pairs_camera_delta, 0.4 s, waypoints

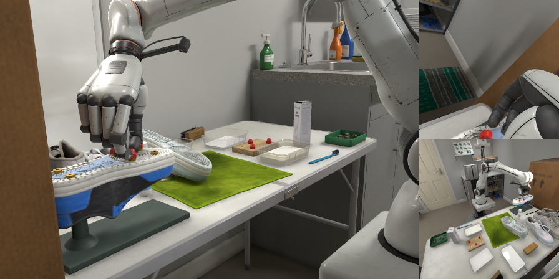R -150 33 767, 3 98 21, -13 21 -97, 8, tips 24 45 155, 25 89 157, 9 62 105, -14 57 94, -30 56 85. Base. Camera 1072, -3 -97 -24

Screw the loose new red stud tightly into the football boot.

position x=+0 y=+0 z=+0 rotation rx=+0.0 ry=+0.1 rz=-0.1 grip=-8 thumb thumb_x=+0 thumb_y=+3 thumb_z=+0 index index_x=+1 index_y=-9 index_z=+0 middle middle_x=+0 middle_y=+0 middle_z=+0 ring ring_x=+0 ring_y=+0 ring_z=-1 little little_x=+0 little_y=+0 little_z=+0 | base forward=+0 left=+0 turn_left=+0.0
